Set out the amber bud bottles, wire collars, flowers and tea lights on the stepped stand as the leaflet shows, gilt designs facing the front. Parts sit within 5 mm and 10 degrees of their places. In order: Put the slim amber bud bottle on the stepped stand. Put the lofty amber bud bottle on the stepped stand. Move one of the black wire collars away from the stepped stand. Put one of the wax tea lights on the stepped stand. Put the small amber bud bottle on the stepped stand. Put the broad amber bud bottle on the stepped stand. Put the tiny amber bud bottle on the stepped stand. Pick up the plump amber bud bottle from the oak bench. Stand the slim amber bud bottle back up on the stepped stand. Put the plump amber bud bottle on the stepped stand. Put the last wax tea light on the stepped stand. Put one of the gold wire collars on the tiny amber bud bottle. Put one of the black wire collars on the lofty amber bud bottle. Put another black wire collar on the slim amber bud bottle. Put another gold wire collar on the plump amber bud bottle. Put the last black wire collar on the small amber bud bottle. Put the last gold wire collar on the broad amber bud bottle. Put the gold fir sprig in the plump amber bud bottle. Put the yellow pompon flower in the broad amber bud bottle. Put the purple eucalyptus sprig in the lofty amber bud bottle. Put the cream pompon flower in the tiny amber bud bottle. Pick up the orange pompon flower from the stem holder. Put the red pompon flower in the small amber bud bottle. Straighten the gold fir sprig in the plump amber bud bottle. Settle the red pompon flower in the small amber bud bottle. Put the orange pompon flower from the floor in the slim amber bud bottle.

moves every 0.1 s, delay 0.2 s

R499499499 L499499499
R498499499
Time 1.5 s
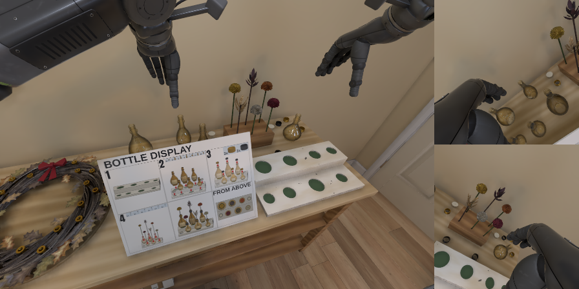C543 R574547355500600500478500597096t515488623i521606624m504606625r487607622l472604602e622517268 L475550348500600500522500403096t515512623i521394624m504394625r487393622l472396602e414527287 E487541

R495500498500500503500
R489502497499500507500
R482504496498500511500
R474506495497501516500
R467506494496501522500e504509501
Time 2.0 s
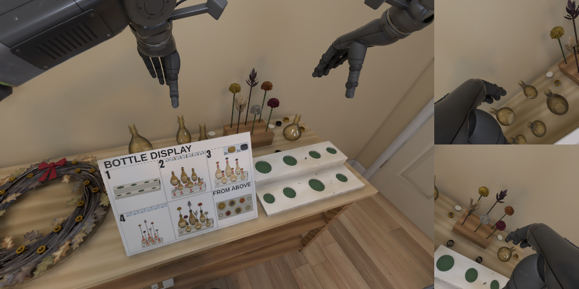C543 R571548354494600499478500597096t515488623i521606624m504606625r487607622l472604602e623518268 L475550348500600500522500403096t515512623i521394624m504394625r487393622l472396602e414527287 E487541

R461505492494502527500e505511500
R457502489492503531500e506514501
R455499487489505535500e508519502
R455492486486507540500e508521501
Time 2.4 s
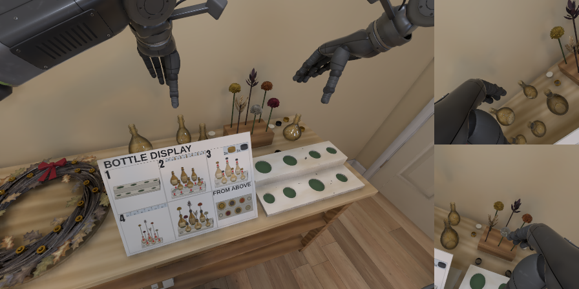C543 R556550352463593492480500598096t515488623i521606624m504606625r487607622l472604602e624521269 L475550348500600500522500403096t515512623i521394624m504394625r487393622l472396602e414527287 E487541

R457487486482509543500e508523501
R461481487477510547500e508525501
R468475490473512550500e509527499
R480472496469514551500e508528498
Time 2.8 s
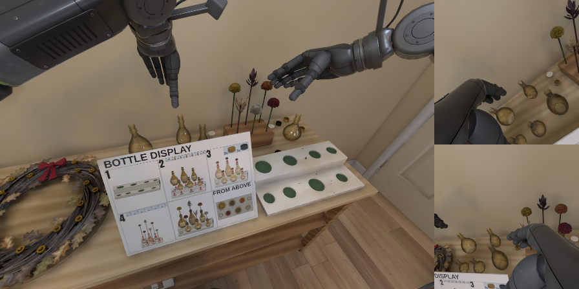C543 R537545346419555482487512598096t515488623i521606624m504606625r487607622l472604602e627529269 L475550348500600500522500403096t515512623i521394624m504394625r487393622l472396602e414527287 E487541

R492467503465516553500e508528496
R506457513464516553500
R520448520466516553500
R534445525466516554500
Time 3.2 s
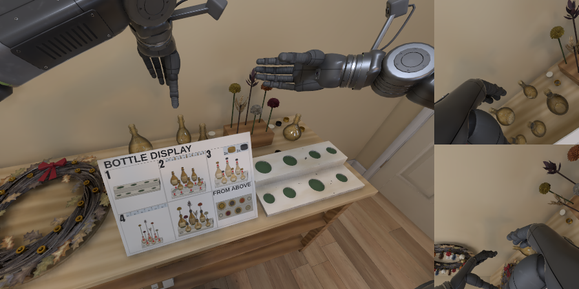C543 R530531347402480494485546587096t515488623i521606624m504606625r487607622l472604602e630539269 L475550348500600500522500403096t515512623i521394624m504394625r487393622l472396602e414527287 E487541

R544452526466515554500
R551464525465514554500
R555479523463512555500
R554494519463510555500
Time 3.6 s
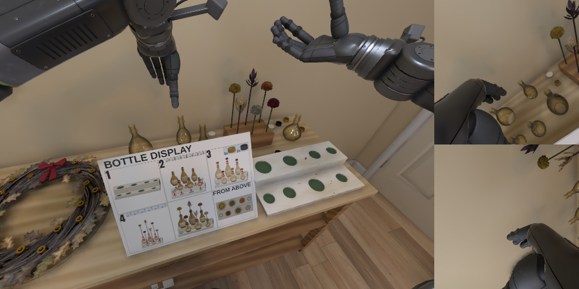C543 R546508359444426537458563565096t515488623i521606624m504606625r487607622l472604602e631545268 L475550348500600500522500403096t515512623i521394624m504394625r487393622l472396602e414527287 E487541

R550508515463510554500
R545521509462509553500
R540536502461509552500
R535552495460510553500
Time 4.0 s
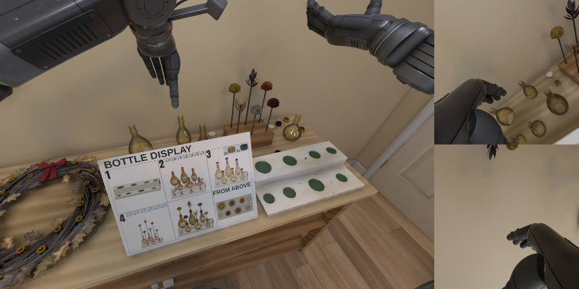C543 R570508369509440579422545543096t515488623i521606624m504606625r487607622l472604602e632548265 L475550348500600500522500403096t515512623i521394624m504394625r487393622l472396602e414527287 E487541

R528563487459511552500e503519489 Le502500500
R522567477458512551500e503517486
R516571467455514551500e503516484
R510564458457516547500e502517484
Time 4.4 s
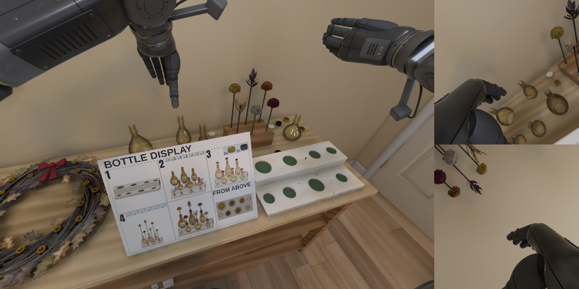C543 R585531368540505591409507540096t515488623i521606624m504606625r487607622l472604602e633556263 L475550348500600500522500403096t515512623i521394624m504394625r487393622l472396602e414527287 E487541

R502550456463515538500e502515485
R500542455466514532500e502513483
R501540456468515528500e501511482
R503534460472516523500e501511481
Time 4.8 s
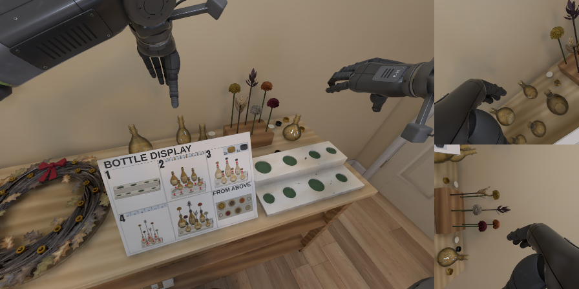C543 R588559350530576558424482563096t515488623i521606624m504606625r487607622l472604602e634563256 L475550348500600500522500403096t515512623i521394624m504394625r487393622l472396602e414527287 E487541

R505531464476515518500e500511481
R506526469480514514500e499509484 L499500499
R505520474483513511500e500506484
R504515479486511508500e500503488
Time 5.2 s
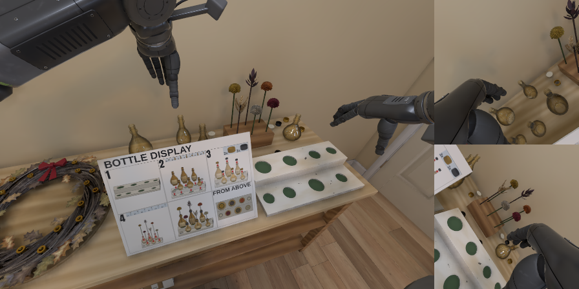C543 R590575332511597520445489583096t515488623i521606624m504606625r487607622l472604602e635568248 L475550348500600500522500403096t515512623i521394624m504394625r487393622l472396602e414527287 E487541

R502510484490508506500e500502490
R501506489493505504500
hold
R500500498
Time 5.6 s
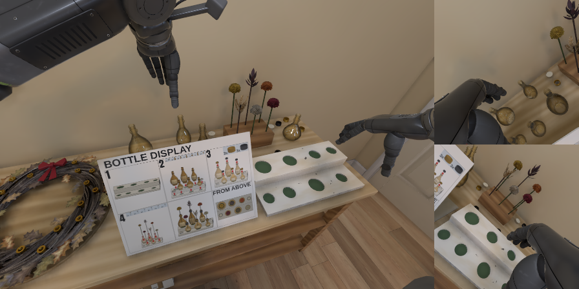C543 R591581324501600502458499591096t515488623i521606624m504606625r487607622l472604602e634570243 L475550348500600500522500403096t515512623i521394624m504394625r487393622l472396602e414527287 E487541

R499499500
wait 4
R498498499
hold
hold
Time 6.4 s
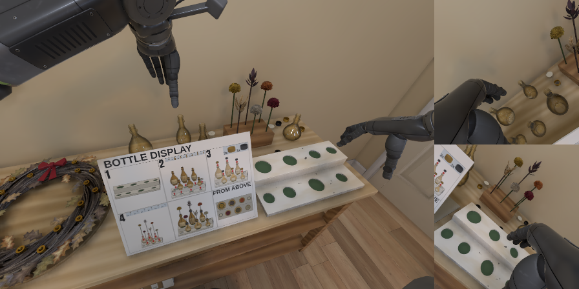C543 R591581323500600500459500591096t515488623i521606624m504606625r487607622l472604602e634570242 L475550348500600500522500403096t515512623i521394624m504394625r487393622l472396602e414527287 E487541

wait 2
R499500500e500497497 L499500500e500498500
Re500494495 Le499496500
Re500490493 L498500499e498494500
Re500488492 L498501499e498493500
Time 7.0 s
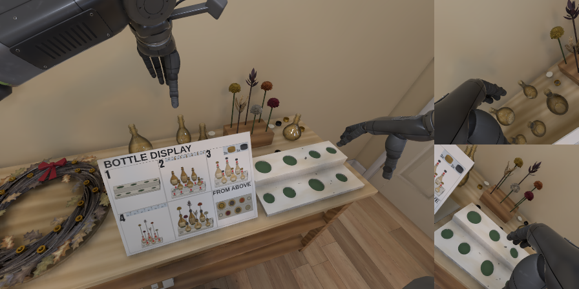C543 R591581323500600500459500591096t515488623i521606624m504606625r487607622l472604602e634570242 L475551348500600500522500403096t515512623i521394624m504394625r487393622l472396602e414527288 E487541

Re500486491 Le498491500
Re499485490 Le498490500
Re499483490 Le498489500
Re499482490 Le498489500
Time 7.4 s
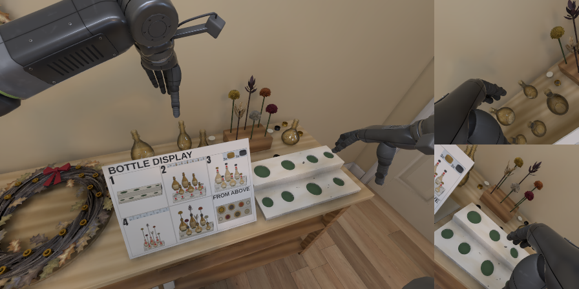C542 R591588325500600500459500591096t515488623i521606624m504606625r487607622l472604602e634571241 L474557350500600500522500403096t515512623i521394624m504394625r487393622l472396602e412531289 E487541

Re499483492 Le498490500
Re499485493 L499499499e499491501
R499498499e499488494 Le499492501
Re499491497
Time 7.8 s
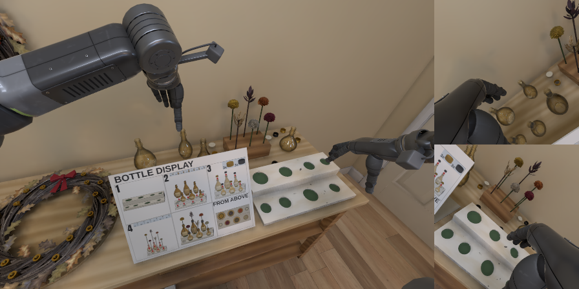C542 R590597326500600500459500591096t515488623i521606624m504606625r487607622l472604602e633573239 L474566351500600500522500403096t515512623i521394624m504394625r487393622l472396602e411535290 E487541

L499499500
hold
hold
hold
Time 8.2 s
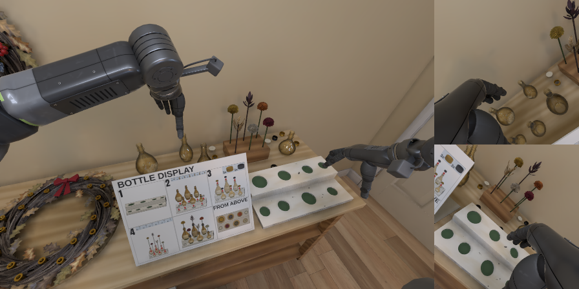C541 R590602326500600500459500591096t515488623i521606624m504606625r487607622l472604602e633574237 L474571351500600500522500403096t515512623i521394624m504394625r487393622l472396602e410538290 E487541

hold
hold
B500499497
B501498490
L499499499 B502495480
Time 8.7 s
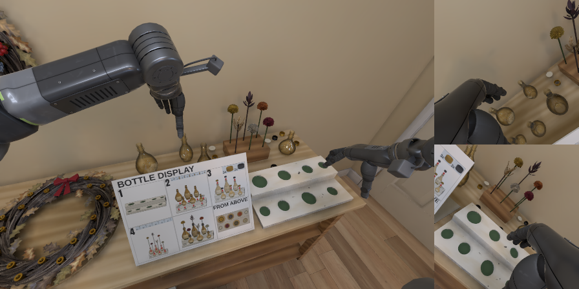C541 R590602326500600500459500591096t515488623i521606624m504606625r487607622l472604602e633574237 L474571351500600500522500403096t515512623i521394624m504394625r487393622l472396602e410538290 E487541

B502492469
B503489459
B503487450
B504486443
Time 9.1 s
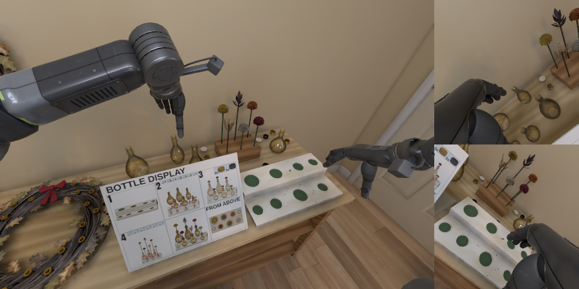C541 R591601326500600500459500591096t515488623i521606624m504606625r487607622l472604602e633574239 L474571351500600500522500403096t515512623i521394624m504394625r487393622l472396602e410538289 E487541

B504484435
B504482429
B504480423
B505480420
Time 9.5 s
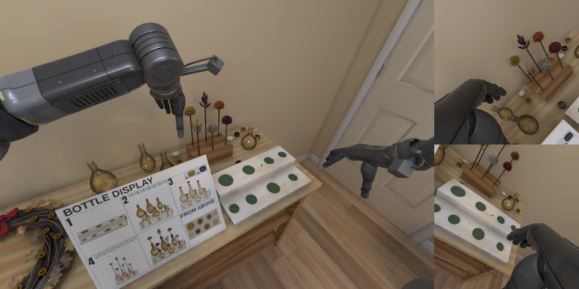C541 R590602326500600500459500591096t515488623i521606624m504606625r487607622l472604602e632574240 L474571351500600500522500403096t515512623i521394624m504394625r487393622l472396602e408538287 E487541

B505479416
B505478416
B505478415
B505479417
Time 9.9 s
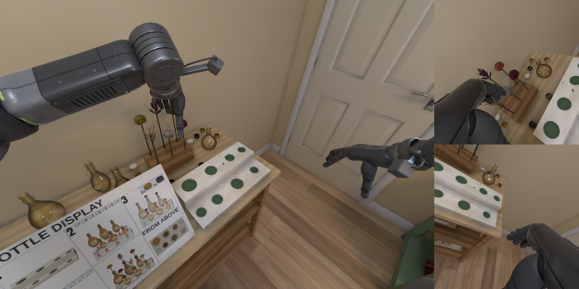C542 R590602326500600500459500591096t515488623i521606624m504606625r487607622l472604602e632574241 L474571351500600500522500403096t515512623i521394624m504394625r487393622l472396602e407538287 E487541

B505480420
B505481424
B504482431
B504484437
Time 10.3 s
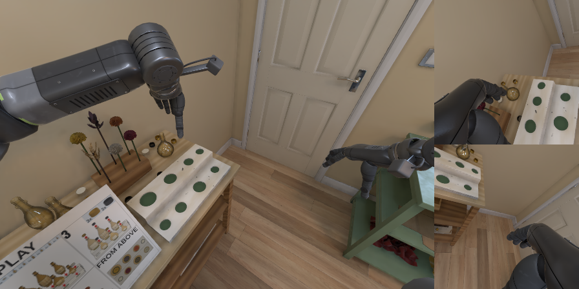C542 R590602326500600500459500591096t515488623i521606624m504606625r487607622l472604602e632574240 L474571351500600500522500403096t515512623i521394624m504394625r487393622l472396602e407538287 E487541

B504486443
B503488452
B502490461
B502493471
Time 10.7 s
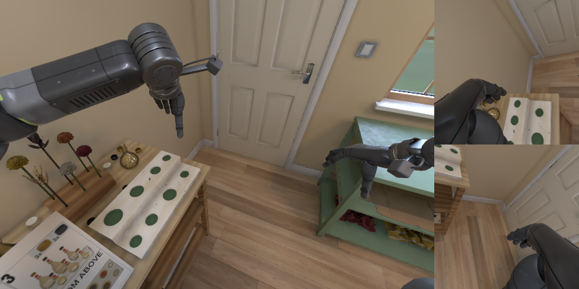C542 R590602326500600500459500591096t515488623i521606624m504606625r487607622l472604602e632574239 L474571351500600500522500403096t515512623i521394624m504394625r487393622l472396602e408538288 E487541

B502496481
hold
hold
hold
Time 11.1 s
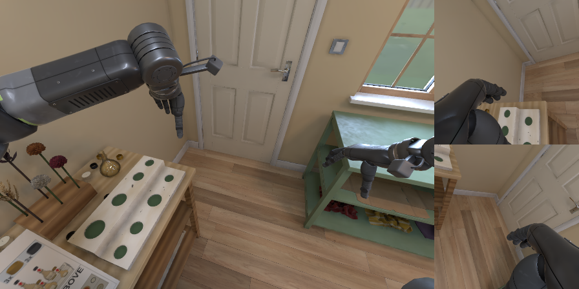C541 R590602326500600500459500591096t515488623i521606624m504606625r487607622l472604602e632574238 L474571351500600500522500403096t515512623i521394624m504394625r487393622l472396602e409538290 E487541

hold
hold
E501500
E514501
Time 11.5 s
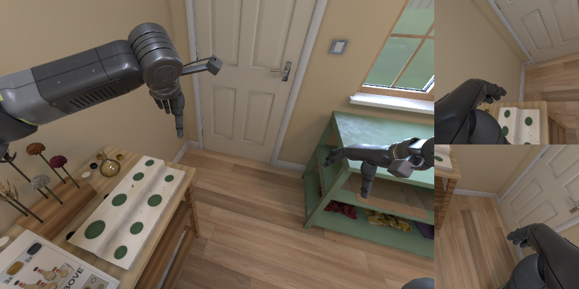C541 R590601326500600500459500591096t515488623i521606624m504606625r487607622l472604602e633574238 L474571351500600500522500403096t515512623i521394624m504394625r487393622l472396602e410538290 E487541

E540503
E573505
E607507
E632508
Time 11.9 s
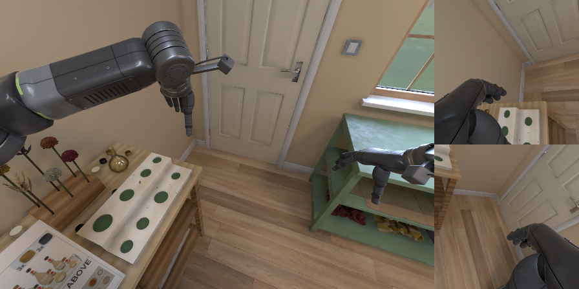C542 R598601319500600500466500594096t515488623i521606624m504606625r487607622l472604602e634574227 L484570353500600500514500401096t515512623i521394624m504394625r487393622l472396602e416538298 E492542

E647509
E649509
E639509
E616508
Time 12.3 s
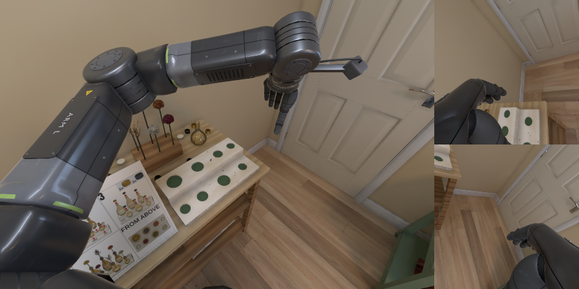C544 R632601256500600500519500598096t515488623i521606624m504606625r487607622l472604602e615573159 L552570344500600500461500408096t515512623i521394624m504394625r487393622l472396602e465537332 E523544

E584506
hold
hold
hold
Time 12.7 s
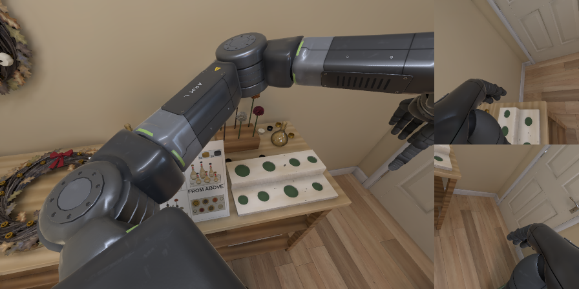C545 R631600193500600500562500578096t515488623i521606624m504606625r487607622l472604602e571573114 L600569308500600500423500436096t515512623i521394624m504394625r487393622l472396602e517536337 E550545

hold
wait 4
Li501500500r500505501
Lm501500500r500528499l501515506
Li502500500m502500500r501560478l505546502
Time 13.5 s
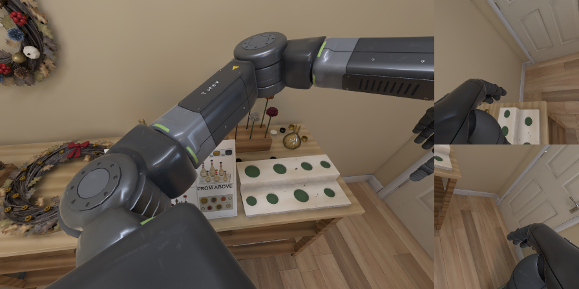C546 R629600187500600500566500575096t515488623i521606624m504606625r487607622l472604602e566573111 L604569303500600500421500439096t515512623i521394624m504394625r487393622l472396602e522536336 E553546

Lr502560452l507564478
Lr503536447l506549454
Lr502509465l503521458
Ll500500478
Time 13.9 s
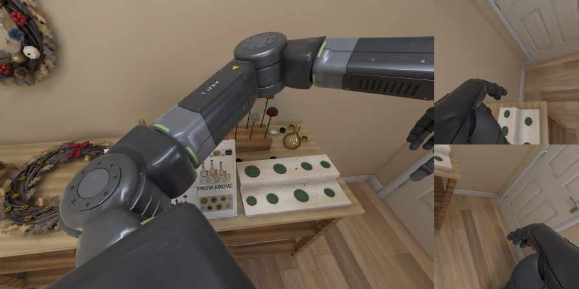C546 R629600187500600500566500575096t515488623i521606624m504606625r487607622l472604602e566573111 L604569303500600500421500439096t515512623i523395624m506394625r488451602l475441604e522536336 E553546

Ll500499493
L495500504t500496501i501507501m500504500r500500499l501499496
L486503512500501500500t500490501i501513501m500510500
L475507521t500489501i500514501m500512500
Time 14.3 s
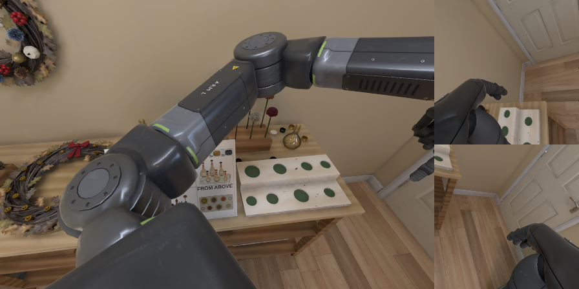C546 R629600187500600500566500575096t515488623i521606624m504606625r487607622l472604602e566573111 L604569303500600500421500439096t515512623i523394624m506394625r490460567l478461562e522536336 E553546

L464510529500502500500t500488500i500512500m500512500
L458512534500502500500t500488500i500512500m500512500
L455512537499503500500t500487500i500511500m500512500e448511528
L455513537499503500500t500488500i500504500m500512500
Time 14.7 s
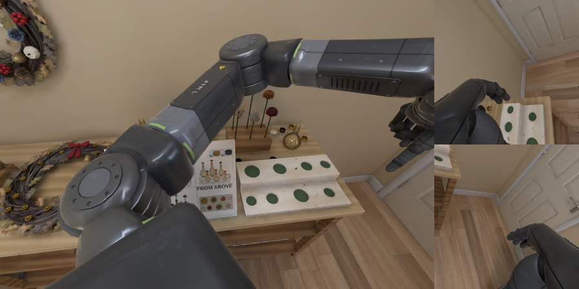C546 R629600187500600500566500575096t515488623i521606624m504606625r487607622l472604602e566573111 L595572310500600500420500441078t515501624i524410626m506406625r490460566l479461559e513539344 E553546

L455513536500502500500t500495500i500504500m500505500
L455513536500502501500t500497500m501504500
L456513536500503501500t500498500
L456513537t500487498i499507499m500507498r500500498l500500499
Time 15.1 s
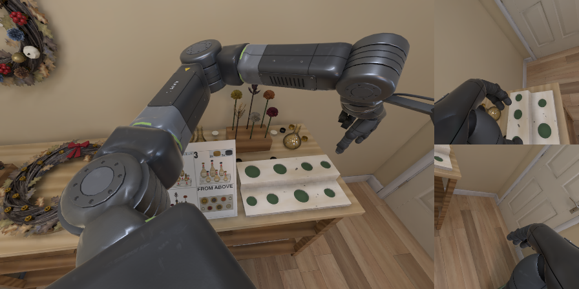C546 R629600187500600500566500575096t515488623i521606624m504606625r487607622l472604602e566573111 L577577325501600500418501443053t515487624i524419626m506420625r490460566l479461559e491545353 E553546

L455513537500502500500t500498500i500501500m500501500r500500499l500501500e438510501
L455513537500503500500r500500501l500500501e437507496
L455513537500503500500r500500501l500500501e439506491
L456513536499502500500
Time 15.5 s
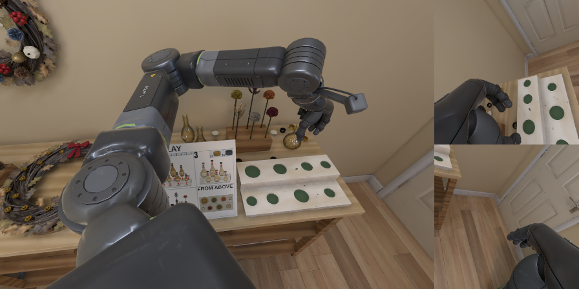C546 R629600187500600500566500575096t515488623i521606624m504606625r487607622l472604602e566573111 L560583339500600500416500446040t515479623i523425625m506424624r490460565l479461559e467550356 E553546

L456513536500502501500
L457513536500503501500
L457513537
L456514537500502500500
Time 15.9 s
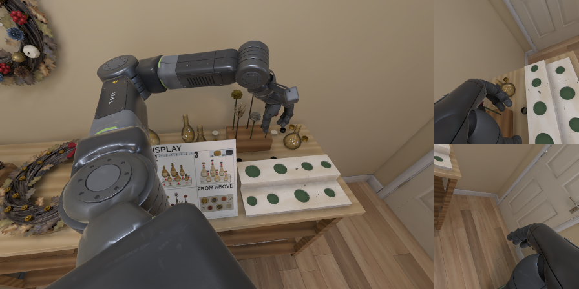C546 R629599187500600500566500575096t515488623i521606624m504606625r487607622l472604602e567573111 L542588354500600500414500449047t515484624i524422626m506422625r490460566l478461560e443552351 E553546

L456514537500503500500
L456513537
L457513537500502500500
L457514536500503500500
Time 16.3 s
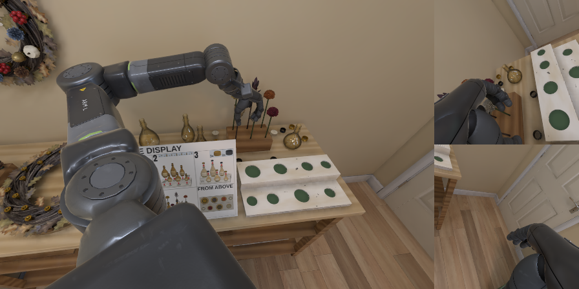C546 R630599187500600500566500575096t515488623i521606624m504606625r487607622l472604602e567573111 L523594369500600500412500453047t515484624i524422626m506422625r490460566l478461560e426553343 E553546

L457514537500503500500
L457513537500502500500
L458513536500502500500e491502492
L457513536500503500500
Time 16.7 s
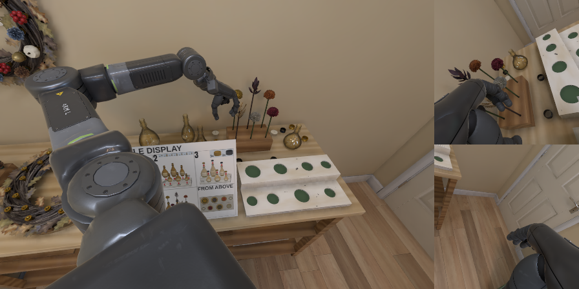C546 R630599187500600500566500575096t515488623i521606624m504606625r487607622l472604602e567573111 L505599383500600500410500456047t515484624i524422626m506422625r490460566l478461560e417552335 E553546

L457513536500503500500
L456513537500503501500
L458514536500503501500
L458513537
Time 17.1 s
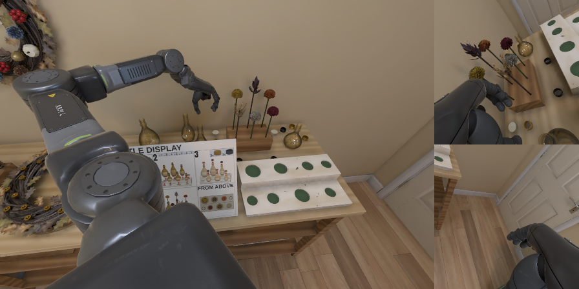C546 R630599187500600500566500575096t515488623i521606624m504606625r487607622l472604602e567573111 L487604398501600499409501459048t515484624i524422626m506422625r490460566l478461560e414551333 E553546

L458513536501502500500
L464513531501502500500
L475515522501502501500
L487513512
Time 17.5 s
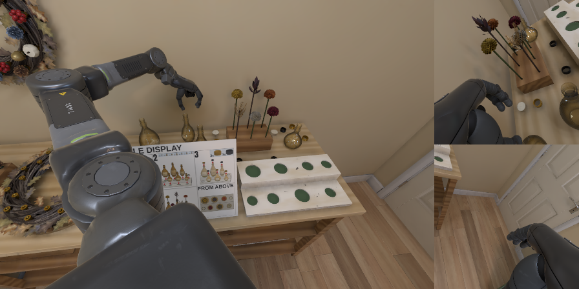C546 R630599187500600500566500575096t515488623i521606624m504606625r487607622l472604602e567572111 L470609413501600499408500462048t515484624i524422626m506422625r490460566l478461560e418552336 E553546

L495508504
hold
hold
hold
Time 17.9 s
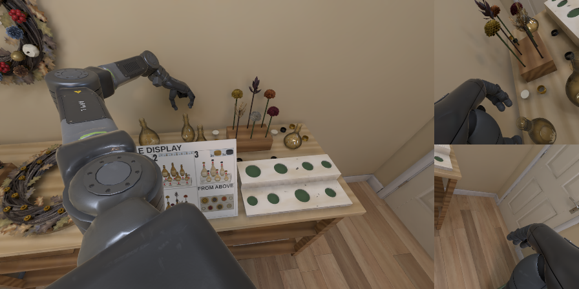C546 R630599187500600500566500575096t515488623i521606624m504606625r487607622l472604602e567573111 L462615419500600500407500464048t515484624i524422626m506422625r490460566l478461560e422554339 E553546

hold
hold
L502499501
L504499501
hold
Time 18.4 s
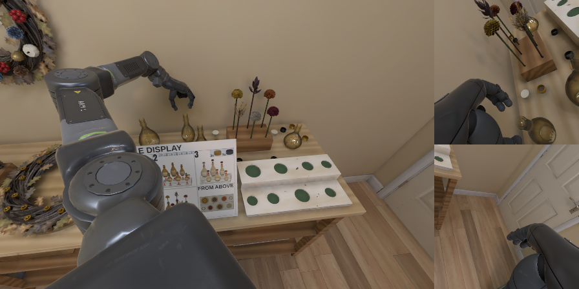C546 R630599187500600500566500575096t515488623i521606624m504606625r487607622l472604602e567573111 L462615419500600500407500463048t515484624i524422626m506422625r490460566l478461560e422553339 E553546

hold
hold
L501508499
L501518498
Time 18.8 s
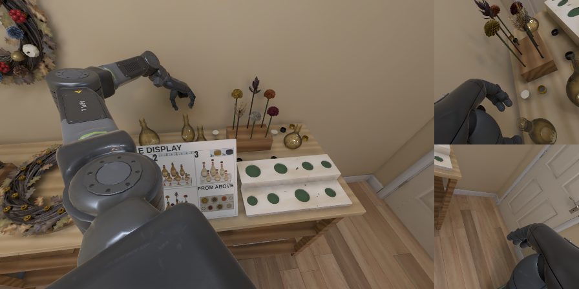C546 R630599187500600500566500575096t515488623i521606624m504606625r487607622l472604602e567573111 L463615419500600500407500463048t515484624i524422626m506422625r490460566l478461560e422554340 E553546

L501525498
L502525499t500498500i500502500m500503500
L502526500t500494500i500503500l501500499
L502526500t500498500i500502500m500502500l501500500
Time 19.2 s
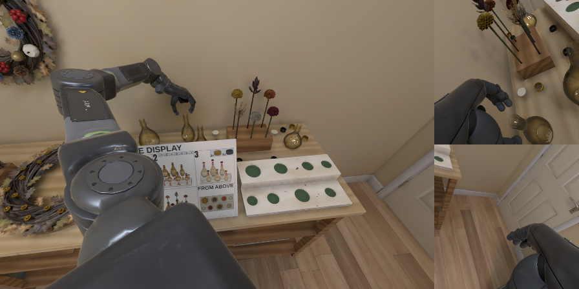C546 R630599187500600500566500575096t515488623i521606624m504606625r487607622l472604602e567573111 L463622418500600500407500463047t515484624i524422626m506422625r490460566l478461560e423554340 E553546

L501523500
L501519500
L501511500e506501504
L501504500e503499502
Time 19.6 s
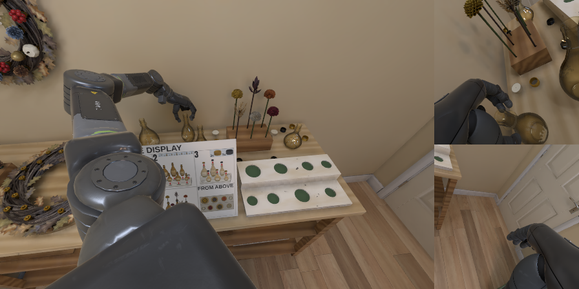C546 R630599187500600500566500575096t515488623i521606624m504606625r487607622l472604602e567573111 L463632418500600500407500463042t515482624i524424626m506424625r490460566l479461560e426556342 E553546

Le501499501
Lt500498500i500503500m500503500
Lt500492500i500509500m500508500
Lt500489500i500512500m500512500
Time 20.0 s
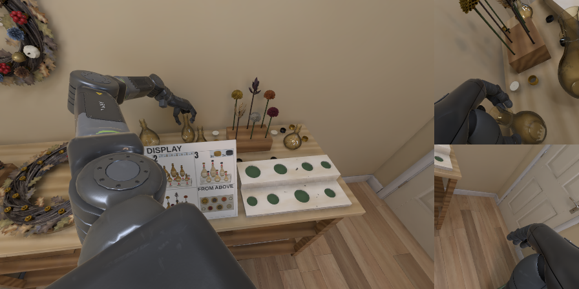C546 R630600187500600500566500575096t515488623i521606624m504606625r487607622l472604602e567573111 L463635418500600500407500463043t515482624i524424626m506424625r490460566l479461560e427557343 E553546

Lt500489500i500512500m500512500
Lt500494500i500506500m500505500
Lt500497500i500504500m500504500
Lt500496499i499504499m500503499
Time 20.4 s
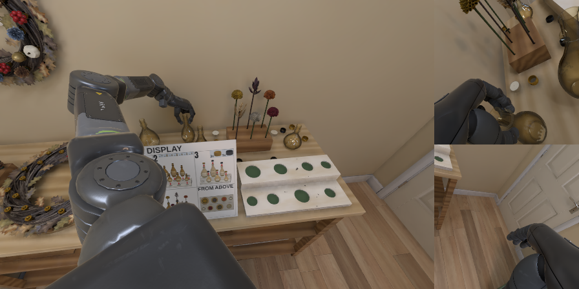C546 R630599187500600500566500575096t515488623i521606624m504606625r487607622l472604602e567573111 L463635418500600500407500463019t515471624i524437626m506436626r490460566l479461560e427557343 E553546

Lt502482494i498511497m499510496r500500498l500500498
Lt503470487i497516493m499515492r500500497l500500497
Lt503472488i498515494m499514493l501500497
Lt503475490m500514494r500500497l501500497
Lt502476491i498514495r500500497
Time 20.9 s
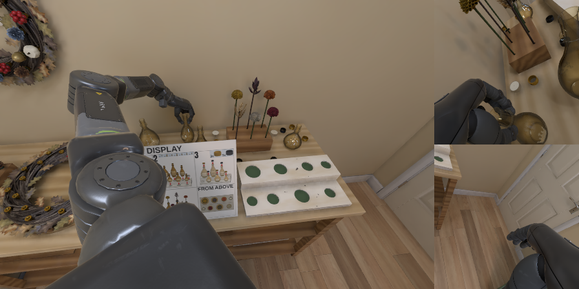C546 R630599187500600500566500575096t515488623i521606624m504606625r487607622l472604602e567573111 L463635418500600500407500463014t515468624i523440626m506438625r490460565l479461558e427557343 E553546

Lt502478492i497513496m499513495l500500498
Lt502481493i497511496m499511495r500500497l500500498
Lt502484495i498509497m499509496l500500498
Lt502488496i499508497m500508497r500499497l500499498
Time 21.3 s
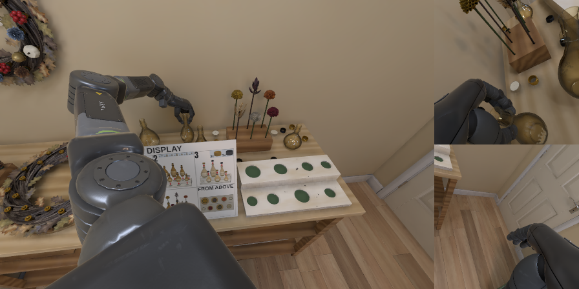C546 R630599187500600500566500575096t515488623i521606624m504606625r487607622l472604602e567573111 L463635418500600500407500463014t515468624i524440625m507438625r490460561l479461555e427557343 E553546

L501499499t501489497i499507498m500507498l500499498
Lt501490497i499506498m500506498r500499498
Lt501489497r500499498l500499499
Lt501488497l500499499
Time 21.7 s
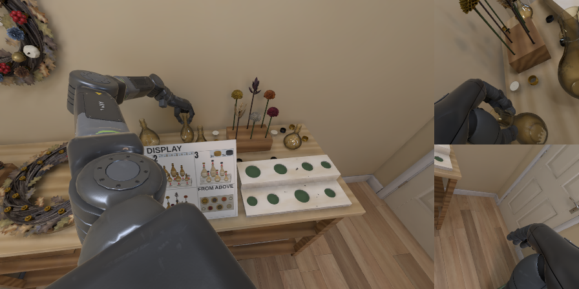C546 R630599187500600500566500575096t515488623i521606624m504606625r487607622l472604602e567573111 L463635418500600500407500463015t515469624i524440625m506439625r490460558l479460552e427557343 E553546

Li499507498m500507497r499499499
Lt501487497r499498499l500499499
L501498500
L501496500t502488497i498506498m499506497
L502492500t502490497i498505498
